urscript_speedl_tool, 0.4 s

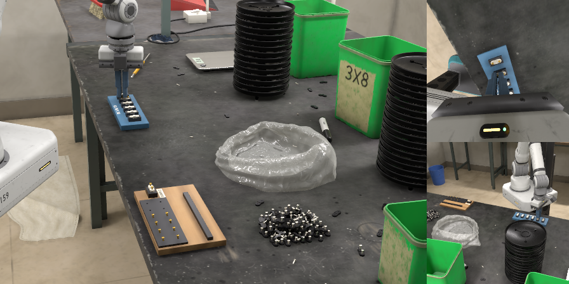R -222 580 1567, -1 100 0, 100 1 5, 4. Camera 1385, 1 42 91, 100 -3 0

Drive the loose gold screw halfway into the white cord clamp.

speedl(in_tool([0.000, -0.001, 0.000, -0.01, 0.00, 1.08]), a=5)
rq_move(254)
